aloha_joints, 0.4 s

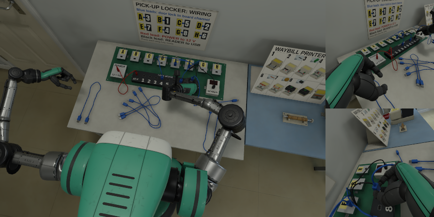R joints 113 25 -120 100 50 -99 -164, 606 -165 118, 79 -6 -61, -13 -99 -6, 2, tips 16 36 124, 15 61 126, 7 45 63, -10 43 56, -22 42 51. L joints 77 98 -65 88 143 -74 -25, 424 431 215, -19 -58 -80, -92 38 -5, 9, tips 15 -29 124, 15 -64 126, 7 -43 74, -10 -40 66, -21 -39 59. Torso joints 208. Base. Camera 98 -89 1061, 31 6 -95, 17 -98 0
[1.348, 1.711, -1.139, 1.544, 2.502, -1.300, -0.444, 0.10, 0.015, -0.029, 0.124, 0.015, -0.064, 0.126, 0.007, -0.043, 0.074, -0.010, -0.040, 0.066, -0.021, -0.039, 0.059, 1.966, 0.428, -2.092, 1.753, 0.869, -1.731, -2.857, 0.02, 0.016, 0.036, 0.124, 0.015, 0.061, 0.126, 0.007, 0.045, 0.063, -0.010, 0.043, 0.056, -0.022, 0.042, 0.051, 0.208, 0.000, 0.000, 0.000]

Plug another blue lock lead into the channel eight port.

[1.347, 1.712, -1.140, 1.546, 2.503, -1.299, -0.444, 0.10, 0.015, -0.029, 0.124, 0.016, -0.064, 0.126, 0.007, -0.043, 0.074, -0.010, -0.040, 0.066, -0.021, -0.039, 0.059, 1.863, 0.312, -2.128, 1.614, 0.817, -1.680, -2.874, 0.00, 0.018, 0.060, 0.113, 0.020, 0.035, 0.115, 0.007, 0.045, 0.063, -0.010, 0.042, 0.056, -0.021, 0.041, 0.051, 0.208, 0.000, 0.000, 0.000]
